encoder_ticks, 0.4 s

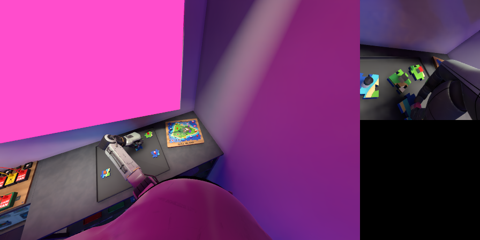R joints -56 24 77 -41 -98 70, 502 386 54, -1 -14 -99, 92 -40 5, 1, tips 19 41 148, 22 68 150, 8 52 78, -14 49 70. Torso joints 712. Base. Head 9 50. Camera 107 12 868, 64 10 -76, 15 -99 0
1411,2323,2920,1584,936,2848,1,19,41,148,22,68,150,8,52,78,-14,49,70,712,0,0,2048,2146,2614

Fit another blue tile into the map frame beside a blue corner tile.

1411,2331,2972,1577,891,2807,0,20,51,145,23,58,146,8,54,76,-14,52,68,712,0,0,2048,2146,2614
